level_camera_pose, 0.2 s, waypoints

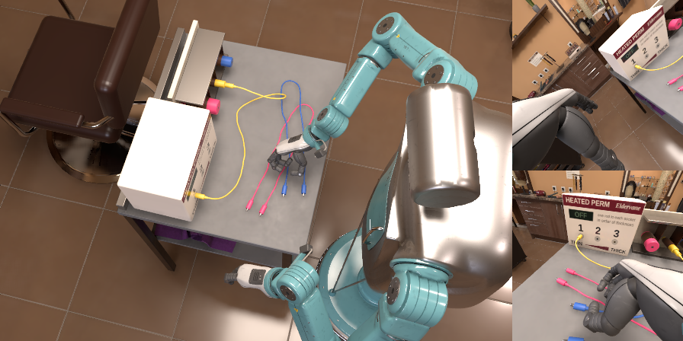R 24 1599 619, -9 83 -55, -93 13 35, 13, tips 17 27 106, 17 66 108, 7 43 74. L -56 1426 276, 2 100 -1, 97 -2 -24, 96, tips 15 12 123, 21 -106 124, 4 -106 125. Base. Camera 1655, -4 93 37, 100 4 0
R506900405491583445407513535013t500500500i500500500m500500500 L486857319502600499597498476096t500500500i500500500m500500500 B500500500

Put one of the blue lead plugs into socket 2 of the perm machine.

R515901406495587451401503515013
